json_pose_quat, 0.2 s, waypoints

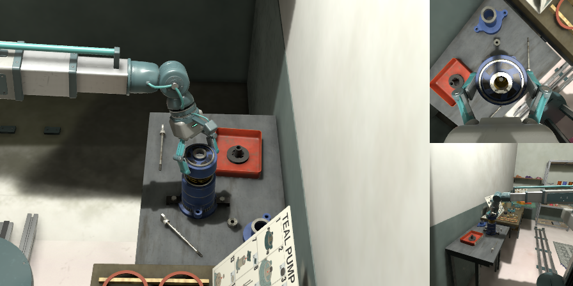R 759 -7 134, 30 -30 -91, -71 -70 0, 86. Base. Camera 745 -977 1252, 3 68 -73, 100 0 4
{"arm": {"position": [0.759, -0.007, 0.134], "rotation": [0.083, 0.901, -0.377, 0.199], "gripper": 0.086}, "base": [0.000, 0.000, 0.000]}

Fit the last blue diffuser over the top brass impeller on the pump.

{"arm": {"position": [0.758, -0.006, 0.107], "rotation": [0.083, 0.901, -0.377, 0.200], "gripper": 0.077}}
